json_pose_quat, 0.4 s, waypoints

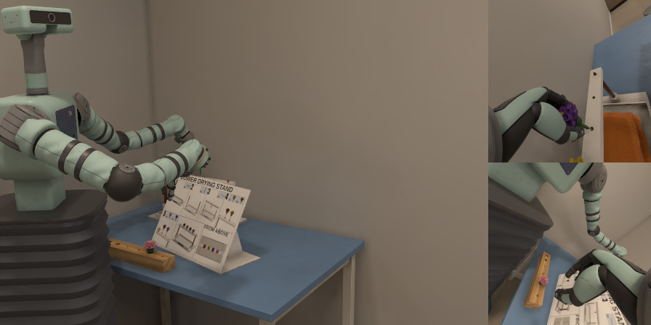R 350 26 306, -18 20 -96, -52 81 26, 15, tips 13 20 104, 13 59 105, 6 36 62. L 425 669 255, 1 -1 -100, -99 -12 -1, 20, tips 13 -20 104, 20 -54 105, 5 -52 105. Base. Camera 551 -1570 746, 3 98 -21, 100 -3 -2
{"right": {"position": [0.350, 0.026, 0.306], "rotation": [0.061, 0.280, -0.950, -0.121], "gripper": 0.015, "thumb": [0.013, 0.020, 0.104], "index": [0.013, 0.059, 0.105], "middle": [0.006, 0.036, 0.062]}, "left": {"position": [0.425, 0.669, 0.255], "rotation": [0.003, 0.750, -0.662, 0.007], "gripper": 0.020, "thumb": [0.013, -0.020, 0.104], "index": [0.020, -0.054, 0.105], "middle": [0.005, -0.052, 0.105]}, "base": [0.000, 0.000, 0.000]}

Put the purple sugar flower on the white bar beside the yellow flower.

{"right": {"thumb": [0.013, 0.020, 0.105], "middle": [0.006, 0.037, 0.062]}, "left": {"position": [0.427, 0.669, 0.247], "rotation": [0.000, 0.750, -0.662, 0.017], "gripper": 0.006, "thumb": [0.013, -0.024, 0.104], "index": [0.020, -0.051, 0.105], "middle": [0.005, -0.050, 0.104]}}
